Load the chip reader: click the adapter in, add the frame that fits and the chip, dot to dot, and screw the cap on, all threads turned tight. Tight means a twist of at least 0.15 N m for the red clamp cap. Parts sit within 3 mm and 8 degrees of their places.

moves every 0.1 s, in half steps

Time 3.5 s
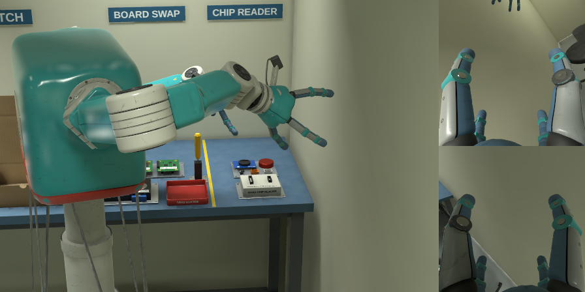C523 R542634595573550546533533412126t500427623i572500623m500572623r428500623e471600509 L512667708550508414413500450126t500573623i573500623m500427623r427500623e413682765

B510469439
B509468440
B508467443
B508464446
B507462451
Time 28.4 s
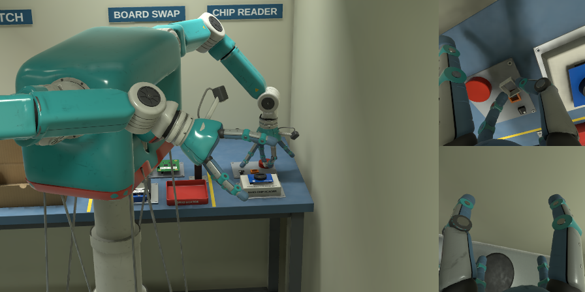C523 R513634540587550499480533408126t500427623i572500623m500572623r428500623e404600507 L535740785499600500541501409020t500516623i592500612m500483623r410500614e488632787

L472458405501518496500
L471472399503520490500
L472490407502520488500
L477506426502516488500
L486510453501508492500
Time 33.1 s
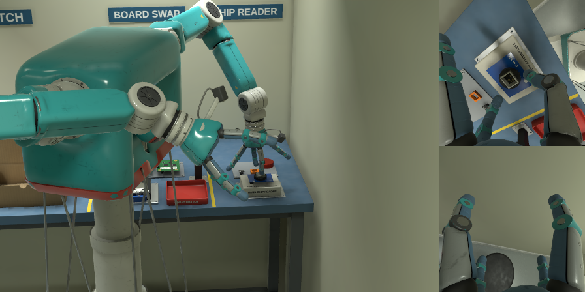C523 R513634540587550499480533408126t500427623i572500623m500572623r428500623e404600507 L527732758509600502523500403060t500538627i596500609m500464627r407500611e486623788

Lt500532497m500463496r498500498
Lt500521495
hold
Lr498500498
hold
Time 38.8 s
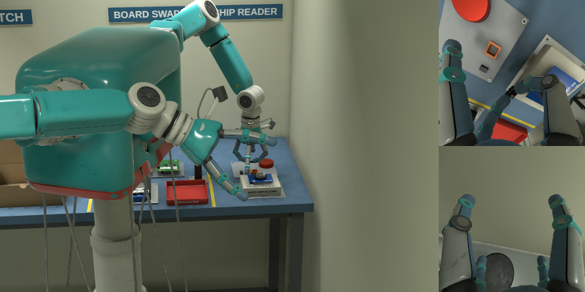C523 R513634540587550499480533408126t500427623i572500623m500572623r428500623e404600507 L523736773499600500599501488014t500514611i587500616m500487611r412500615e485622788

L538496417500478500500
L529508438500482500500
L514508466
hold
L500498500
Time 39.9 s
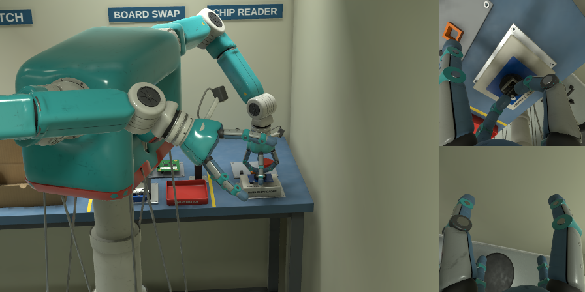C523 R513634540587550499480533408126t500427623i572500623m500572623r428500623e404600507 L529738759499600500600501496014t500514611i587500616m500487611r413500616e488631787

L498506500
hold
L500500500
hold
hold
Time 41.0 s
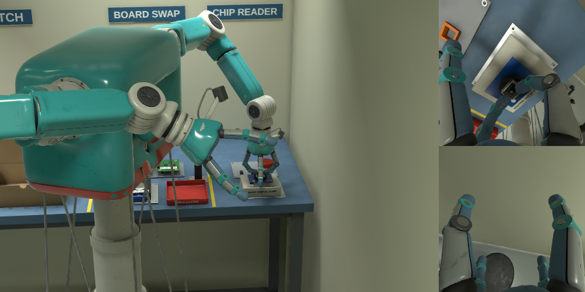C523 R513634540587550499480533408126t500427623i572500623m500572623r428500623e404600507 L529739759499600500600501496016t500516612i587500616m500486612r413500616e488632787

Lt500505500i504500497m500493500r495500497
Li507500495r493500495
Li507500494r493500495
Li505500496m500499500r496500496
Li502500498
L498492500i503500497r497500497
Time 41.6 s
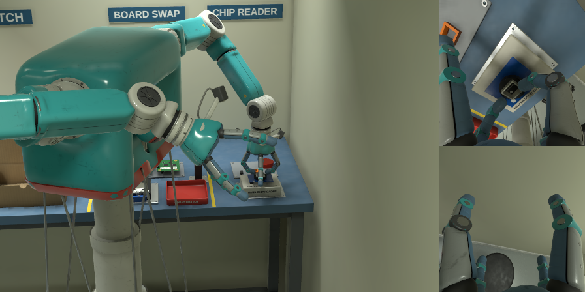C523 R513634540587550499480533408126t500427623i572500623m500572623r428500623e404600507 L529739759499600500600501496028t500521612i594500611m500480612r407500612e488632787

L498484500
L500476500t500499500i503500497
L500472500i502500498
L500476500
hold
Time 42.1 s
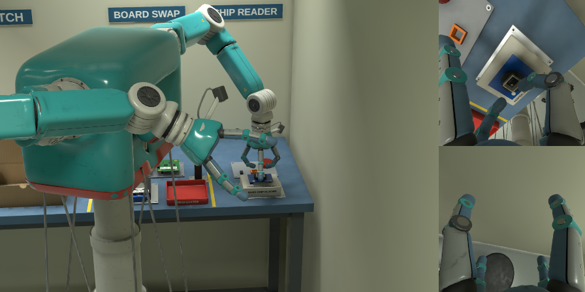C523 R513634540587550499480533408126t500427623i572500623m500572623r428500623e404600507 L529734759499600500600501496027t500520611i593500612m500480612r407500612e488628787

Li502500498
hold
Li502500498
Lt500502502i502500499m500498502r498500498
Lt500513509i497500502m500487509r503500502
Lt500531514i489500507m500468514r511500508
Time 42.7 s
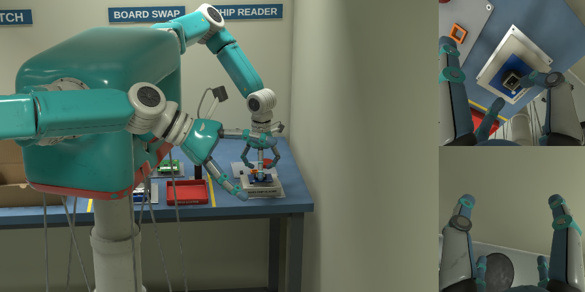C523 R513634540587550499480533408126t500427623i572500623m500572623r428500623e404600507 L529733759499600500600501496043t500528618i590500614m500472618r411500615e488627787

Lt500542510i483500510m500457510r516500509
Lt500537502i485500508m500462502r514500507
Lt500523497m500476497
hold
Lm500496499
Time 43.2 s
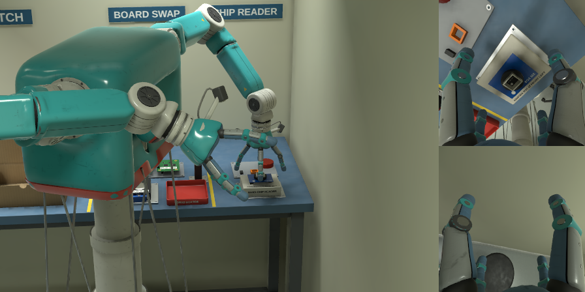C523 R513634540587550499480533408126t500427623i572500623m500572623r428500623e404600507 L529733759499600500600501496126t500572623i574500623m500429624r427500623e488627787

hold
L501496506500488500500t500490500i491500500m500508500r509500500
L502496518500466500500t500487500i487500500m500512500r512500500
L504496530500442500500t500489500i489500500m500511500r511500500
L505496538500426500500t500493499i489500499m500510499r510500499
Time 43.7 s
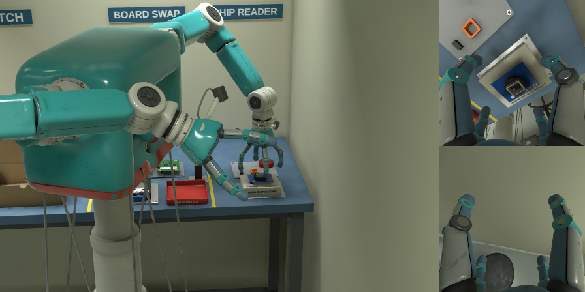C523 R513634540587550499480533408126t500427623i572500623m500572623r428500623e404600507 L529733764499600500596501527107t500560623i560500623m500440624r439500624e487627788

L505496544500416500500t500494500i489500500m500510500r511500500
L507496543500414500500t500495500i488500500m500511500r511500500
L505496542500414500500t500495500i488500500m500511500r512500500
L507494541500416498500t500494500i488500500m500511500r511500500
L507494543500416500500t500493500i488500500m500511500r512500500
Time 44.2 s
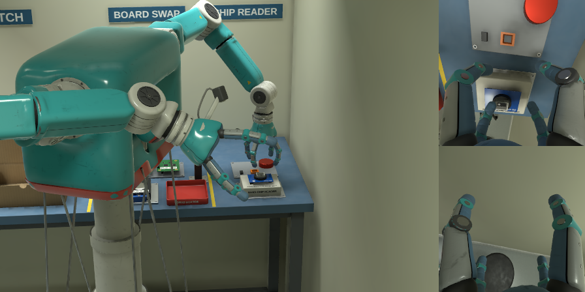C523 R513634540587550499480533408126t500427623i572500623m500572623r428500623e404600507 L531733774499600500555501584084t500552623i544500623m500454623r455500623e485625788

L505496544500416500500t500492500i495500500m500510500r505500500e502496500
L505500544502414500500t500491500i495500500m500505500r505500500e502500500
L507502543502414500500t500491500m500504500r504500500e504504498
L506506546500414500500t500499500i495500499m500505499r505500499e504510500
L508506547500416500500t500498500i492500499m500508499r508500499e498518500
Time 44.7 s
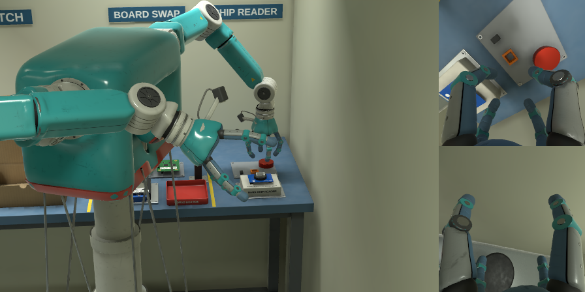C523 R513634540587550499480533408126t500427623i572500623m500572623r428500623e404600507 L533733787499600500470500595063t500541623i535500623m500465623r464500623e486625788

L508508549500416500500i499500500m500501500r501500500e500522500
L506512550500416500500t500495499i496500499m500504499r504500499
L508510549502414500500t500497500i503500500m500497500r498500500
L506512550502414500500t500497500
L505514544500422500500i503500501r497500501
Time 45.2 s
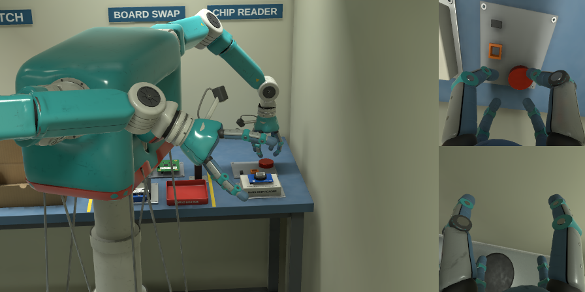C523 R513634540587550499480533408126t500427623i572500623m500572623r428500623e404600507 L535737801499600500411499546057t500536623i534500623m500466623r466500623e486631788

L504518532500436500500
L502516520500456500500
hold
L500498502500496500500
hold
hold
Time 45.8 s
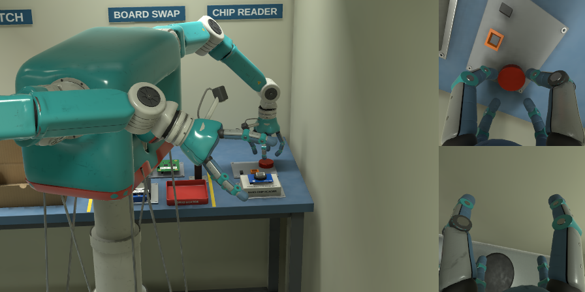C523 R513634540587550499480533408126t500427623i572500623m500572623r428500623e404600507 L536740804498600500402498521058t500536623i535500623m500465623r464500623e487636787

L500516500
L500534500502500498500
L500540498
L498534500
L498520500
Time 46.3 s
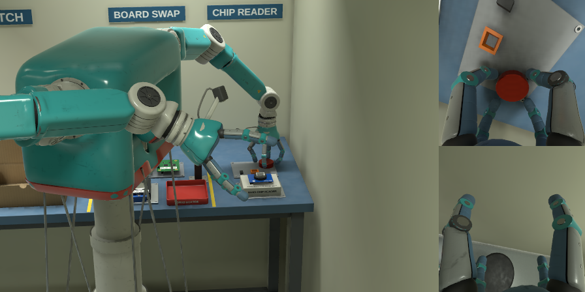C523 R513634540587550499480533408126t500427623i572500623m500572623r428500623e404600507 L536748804499600500402499521058t500536623i535500623m500465623r464500623e488643785

hold
hold
hold
Lt500495500i495500500m500504500r505500500
hold
Lt500495500i495500500m500504500r506500500
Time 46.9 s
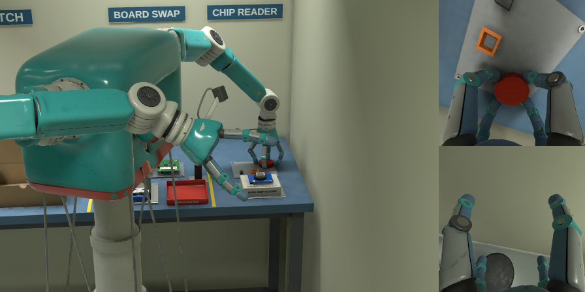C523 R513634540587550499480533408126t500427623i572500623m500572623r428500623e404600507 L536749804499600500402499521050t500531623i532500623m500468623r468500623e488644785

Lt500495500i495500500m500504500r506500500
Lm500504500
Lt500499500i498500499m500501500r503500499
L500498500t500495498i491500497m500508498r509500497
Lt500490496i485500494m500514495r515500494
Lt500488496i482500494m500517494r518500493
hold
L500484498500504500500
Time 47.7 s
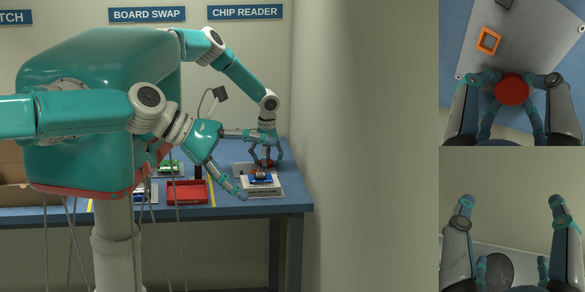C523 R513634540587550499480533408126t500427623i572500623m500572623r428500623e404600507 L536749804499600500402499521045t500529623i529500623m500470623r471500623e489644785

L499460492500508500500
L495446474500518500500
L489448445500530500500
L486456421500538502500
L485462413500542500500
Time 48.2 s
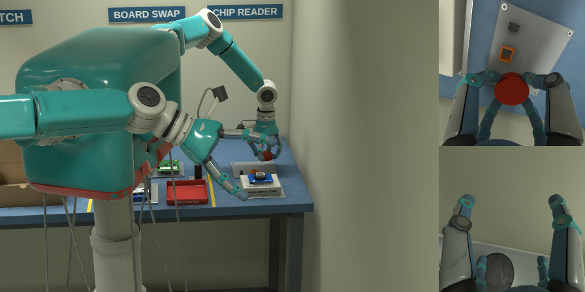C523 R513634540587550499480533408126t500427623i572500623m500572623r428500623e404600507 L534737793499600501409499541045t500529623i529500623m500470623r471500623e487630788

L485468411498542500500
L485476409498542502500
L485486409498542502500
L484494407498542500500
L486502417498538498500
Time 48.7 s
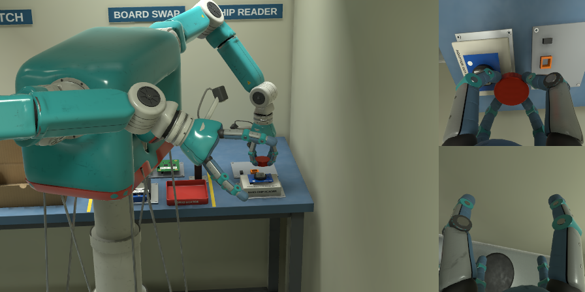C523 R513634540587550499480533408126t500427623i572500623m500572623r428500623e404600507 L530732769499600500432499573045t500529623i529500623m500470623r471500623e488623787

L488508437498530498500
L493508461500520500500
hold
L500500496
hold
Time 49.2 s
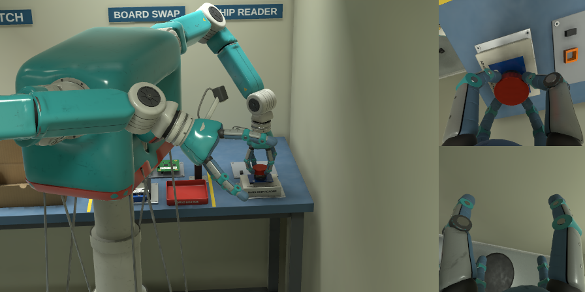C523 R513634540587550499480533408126t500427623i572500623m500572623r428500623e404600507 L529734759499600500444500583045t500529623i529500623m500470623r471500623e489627787

hold
L500500500
L500504500
L498506500
L498508500
L498508500
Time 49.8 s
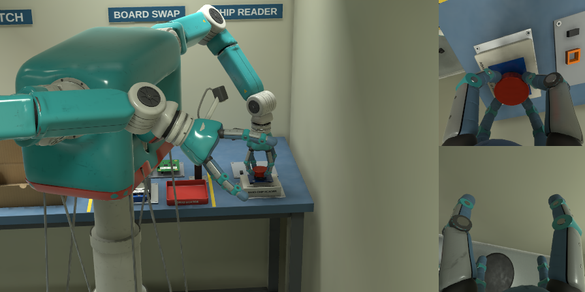C523 R513634540587550499480533408126t500427623i572500623m500572623r428500623e404600507 L529736759499600500444500583045t500529623i529500623m500470623r471500623e489628787

L500508500
L500508500
L500508500
L500506500
L500498500
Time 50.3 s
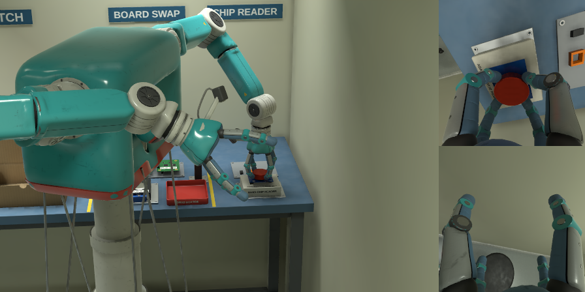C523 R513634540587550499480533408126t500427623i572500623m500572623r428500623e404600507 L529738759499600500444500583045t500529623i529500623m500471622r471500623e489631787

hold
hold
hold
hold
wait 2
L500498500500508500500
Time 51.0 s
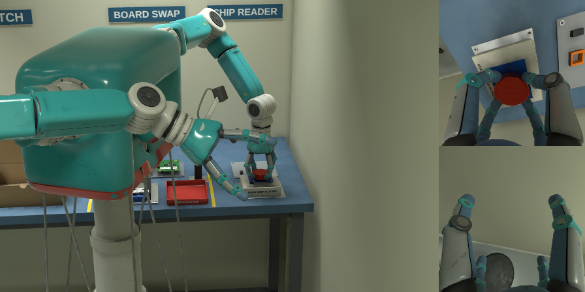C523 R513634540587550499480533408126t500427623i572500623m500572623r428500623e404600507 L529738759499600500445500583045t500529623i529500623m500471622r471500623e489630787

L500498500500544500500
L500498500500582500500
L500498500500602500500
L498498500500606500500
L498498500500606500500
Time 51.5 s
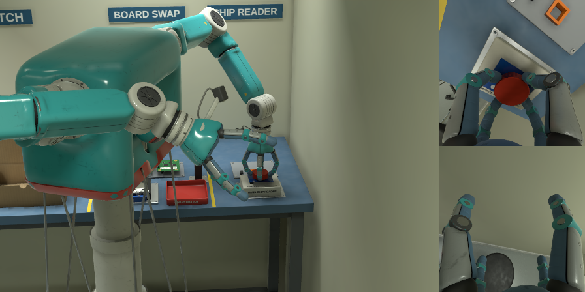C523 R513634540587550499480533408126t500427623i572500623m500572623r428500623e404600507 L529738759499600500521500598045t500529623i529500623m500471622r471500623e490630787

L498498500500606500500
L498498500500606500500
L498498500500606500500
L498498500500606500500
L498498502500606500500
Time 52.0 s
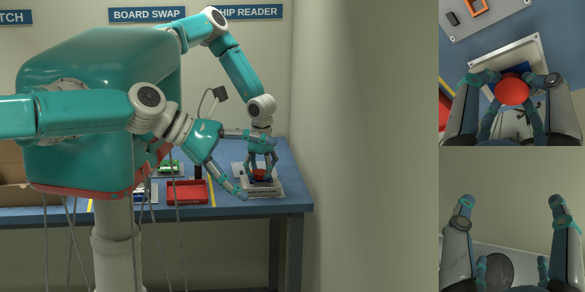C523 R513634540587550499480533408126t500427623i572500623m500572623r428500623e404600507 L529738759499600500589501546045t500529623i529500623m500471622r471500623e490629786

L498498502500606500500
L498498502500606500500e508494497
L498498502500606500500
L498498502500606500500
L498498502500606500500
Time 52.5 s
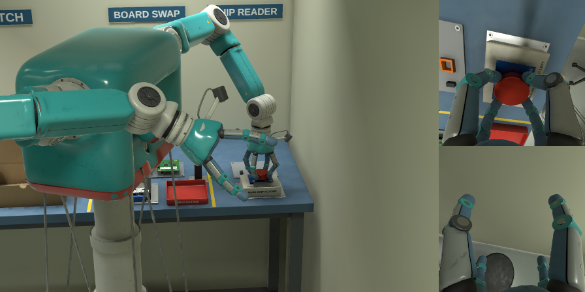C523 R513634540587550499480533408126t500427623i572500623m500572623r428500623e404600507 L529738759499600499582500443045t500529623i529500623m500471622r471500623e492628786

L498498502500606500500
L500498502500606500500
L500498502500606500500
L500498502500606500500
L500498502500606498500
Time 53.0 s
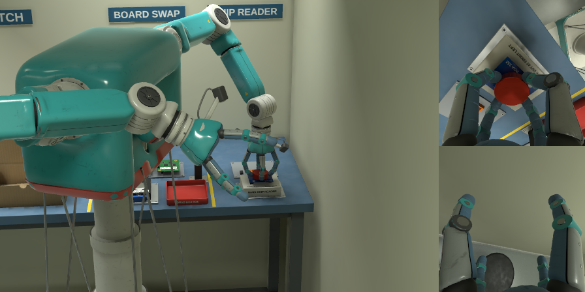C523 R513634540587550499480533408126t500427623i572500623m500572623r428500623e404600507 L529738759499600499508499400045t500529623i529500623m500471622r471500623e492627785

L500498502500606498500
L500498502500606500500t500489496r516500495e510492497
L500498502500606500500
L500496502500606500500
L500496502500606498500
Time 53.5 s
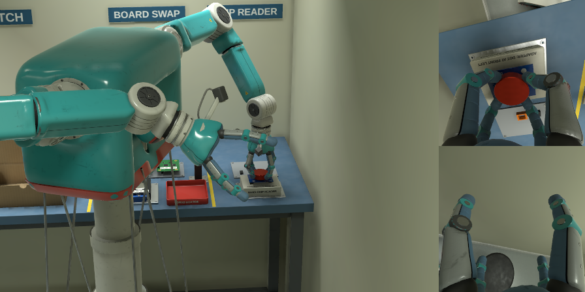C523 R513634540587550499480533408126t500427623i572500623m500572623r428500623e404600507 L529738759499600499416499446045t500529623i529500623m500471622r471500623e494626785

L500498502500606498500
L500498500502606500500
L500498500502606500500
L500498500500608500500
L500496500500600500500
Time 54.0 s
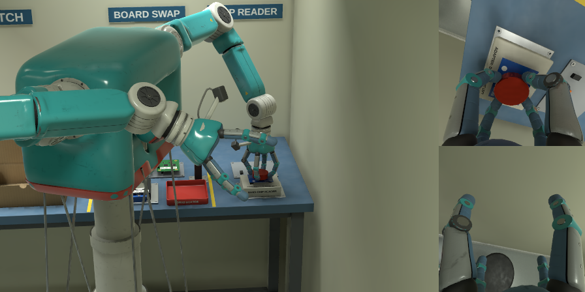C523 R513634540587550499480533408126t500427623i572500623m500572623r428500623e404600507 L529738759499600500405499531045t500529623i529500623m500471622r471500623e494626785

L500496500500562500500
L500498500500524500500
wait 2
Lt500491497i487500496m500512496r512500496
Lt500497499i495500499m500504499r504500499
Lt500501500i501500500m500499500r499500500
Lt500502500i502500500m500498500r498500500
Lt500503500i503500500m500497500r497500500
Lt500504500i504500500m500496500r496500500
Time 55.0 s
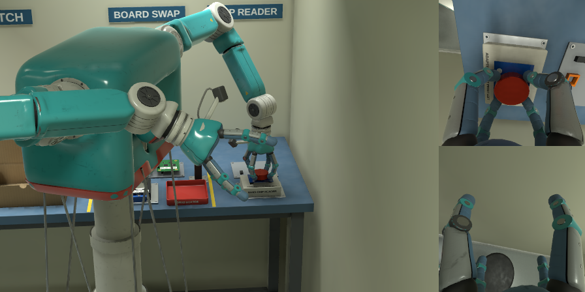C523 R513634540587550499480533408126t500427623i572500623m500572623r428500623e404600507 L529738759499600500417499556050t500532623i532500623m500468623r469500623e495626784

Lt500505500i505500500m500496500r495500500
Lm500497500
Lm500498500
hold
L498498500500492500500
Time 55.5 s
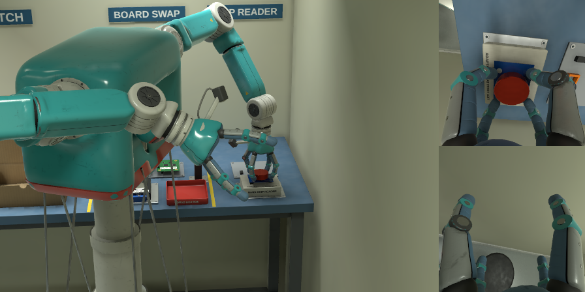C523 R513634540587550499480533408126t500427623i572500623m500572623r428500623e404600507 L529738759499600500417499556059t500536623i537500623m500464623r464500623e495626784

L498498500500456500500
L500496500500416500500
L500496500500396500500
L500498500500394500500
L500498500500392500500
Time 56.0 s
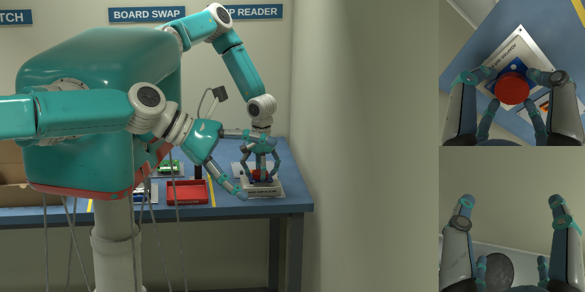C523 R513634540587550499480533408126t500427623i572500623m500572623r428500623e404600507 L529738759499600500402499479059t500537623i537500623m500464623r464500623e494626785

L498498502500392500500e502498500
L498498500500392500500
L500498500500392498500
L500498500500392500500
L500498500500394500500
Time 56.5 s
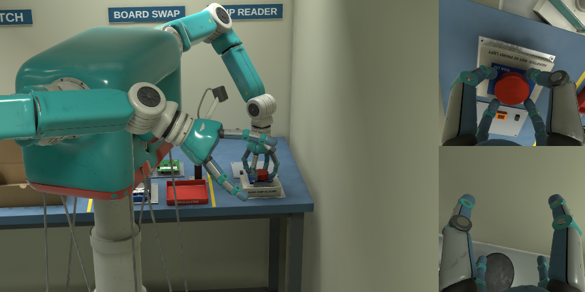C523 R513634540587550499480533408126t500427623i572500623m500572623r428500623e404600507 L529738759499600499465499406059t500537623i537500623m500464623r464500623e493626785

L500498500500394500500
L498498500500394500500
L498498500500392500500
L500498500500392500500
L500498500500394500500
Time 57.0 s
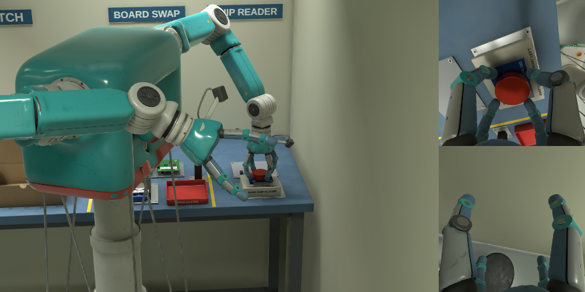C523 R513634540587550499480533408126t500427623i572500623m500572623r428500623e404600507 L529738759499600500559500420059t500537623i537500623m500464623r464500623e492628786

L500498500500392500500
L498498500500392500500
L498498500500392500500
L500498500500392500500e502498500
L500498500500394500500
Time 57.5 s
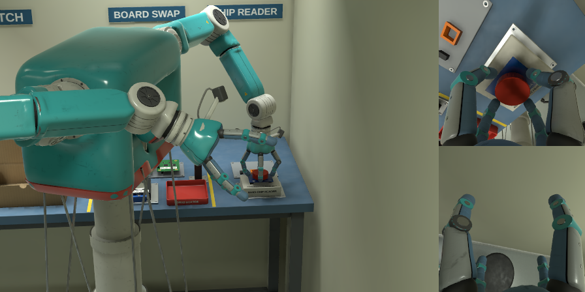C523 R513634540587550499480533408126t500427623i572500623m500572623r428500623e404600507 L529738760499600500600501507059t500537623i537500623m500464623r464500623e491628786

L500496500500394500500
L498498500500392500500
L498498500500392500500
L498498500500394500500
L500498500500392500500
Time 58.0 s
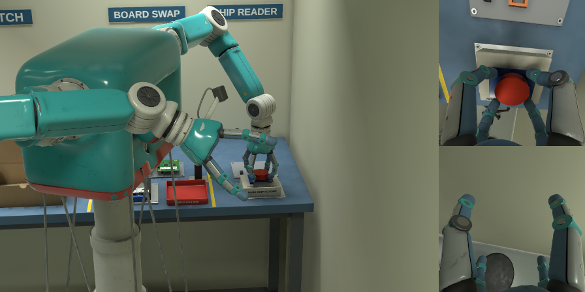C523 R513634540587550499480533408126t500427623i572500623m500572623r428500623e404600507 L529738759500600500549500587059t500537623i537500623m500464623r464500623e490629786

L500498500500392500500
L500498500500392500500
L498498500500394500500
L500496500498392500500
L500498500498400500500
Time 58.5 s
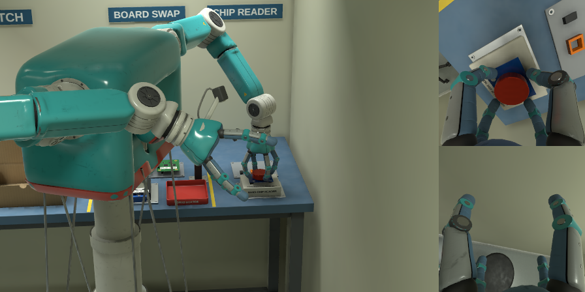C523 R513634540587550499480533408126t500427623i572500623m500572623r428500623e404600507 L529738759499600499454500589059t500537623i537500623m500464623r464500623e488631787

L500498500500436500500
hold
hold
hold
Lt500492500i494500500m500508500r505500500
L498498500500500500500t500490500m500509500
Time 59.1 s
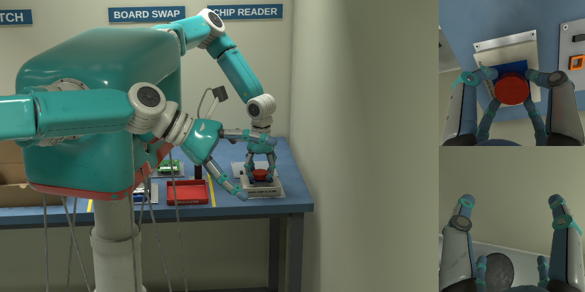C523 R513634540587550499480533408126t500427623i572500623m500572623r428500623e404600507 L529738759499600499438500578052t500532623i534500623m500467623r466500623e488631787

Lt500495500i494500500m500504500r505500500
Lt500499500i494500500m500499500r505500500
L500498500t500501500r505500500
Lt500494498i494500498m500508498r506500498
Lt500490497i487500495m500514496r512500496
Lt500487495i482500493m500518494r517500493
L500498500500524500500t500488496
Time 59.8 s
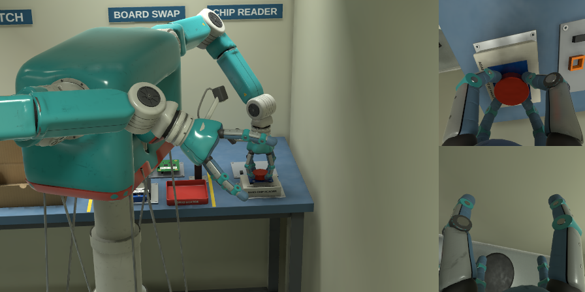C523 R513634540587550499480533408126t500427623i572500623m500572623r428500623e404600507 L529738759499600499439500580045t500528623i529500623m500470623r471500623e488631787

L500498500500566500500r516500494e510490497
L500496500500596500500
L500496500500606500500
L500496500500608500500
L500496500500608498500
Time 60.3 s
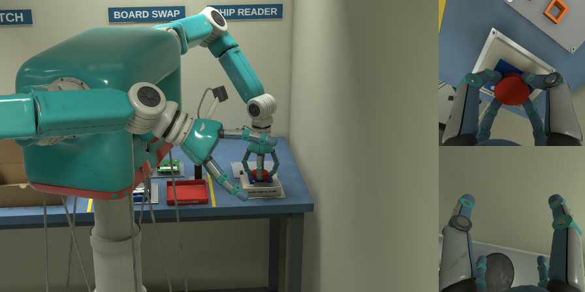C523 R513634540587550499480533408126t500427623i572500623m500572623r428500623e404600507 L529738759499600499524501597045t500528623i529500623m500470623r471500623e490630786

L500496500500608498500
L498496500500608500500
L498496500500606500500
L498496500500608500500
L498496500500608500500
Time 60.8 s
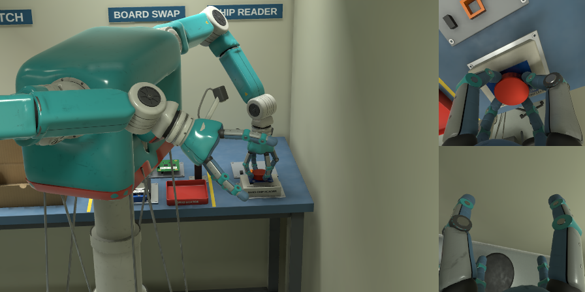C523 R513634540587550499480533408126t500427623i572500623m500572623r428500623e404600507 L529738759499600499591501542045t500528623i529500623m500470623r471500623e491629786

L498496500500608498500
L498496500500606498500
L498496500500606500500
L498496502500608500500
L498496502500608500500
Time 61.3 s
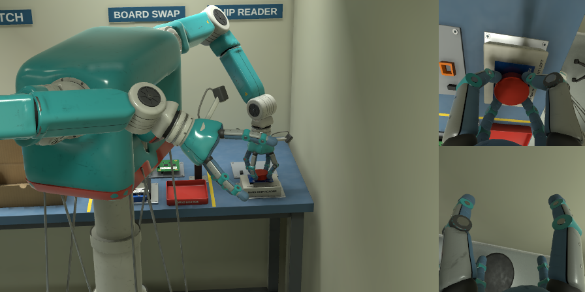C523 R513634540587550499480533408126t500427623i572500623m500572623r428500623e404600507 L529738759499600499579500438045t500529623i529500623m500470623r471500623e491628786

L498496502500608500500e508494497
L498496502500608498500
L498496502500606498500
L498496502500608500500
L500496502502608500500
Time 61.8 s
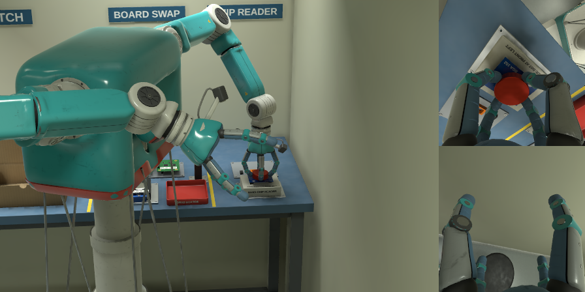C523 R513634540587550499480533408126t500427623i572500623m500572623r428500623e404600507 L529738759499600499501499400045t500529623i529500623m500471623r471500623e493627785

L500496502502608500500
L500496502500608500500
L500496502500606500500
L500496502500608498500
L500496502500608500500e510492497
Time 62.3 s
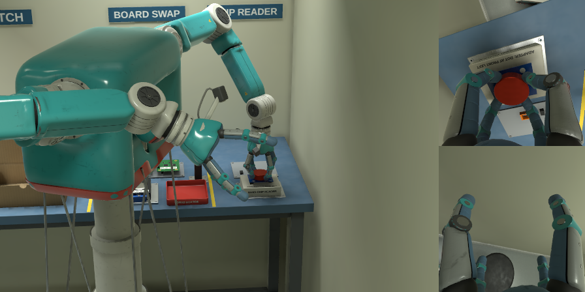C523 R513634540587550499480533408126t500427623i572500623m500572623r428500623e404600507 L529738759499600499411499454045t500529623i529500623m500470623r471500623e493627785

L500496502500608500500
L500496502500606500500
L500496502500608498500i484501494r515501495
L500496500500608498500
L500496500500584500500
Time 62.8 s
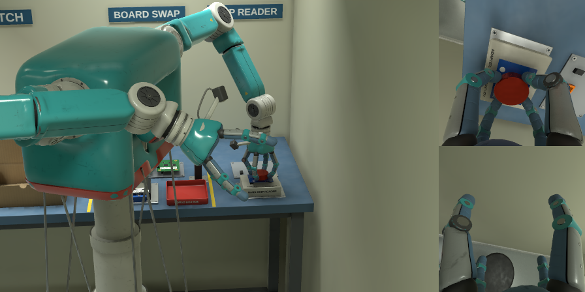C523 R513634540587550499480533408126t500427623i572500623m500572623r428500623e404600507 L529738759499600499412500547045t500529623i529500623m500470623r471500623e495625784

L500496500500542500500
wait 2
Lt500491497i488501496m500513496r511501496
Lt500497499i496500499m500504499r504500499
Lt500501500i501500500m500499500r499500500
Lt500502500i502500500m500498500r498500500
L500496500t500503500i503500500m500497500r497500500
Lt500504500i504500500m500496500r496500500
